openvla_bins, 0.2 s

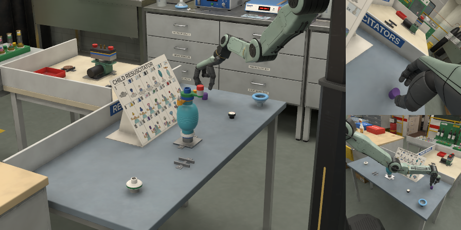R 158 -145 2705, 2 92 38, -81 -21 54, 38, tips 19 28 149, 31 84 150, 8 85 150, -13 48 80. Base. Camera 994, -2 -92 -39

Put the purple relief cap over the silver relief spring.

128 128 128 128 128 128 84 128 128 128 128 128 128 128 128 128 128 128 128 128 128 128
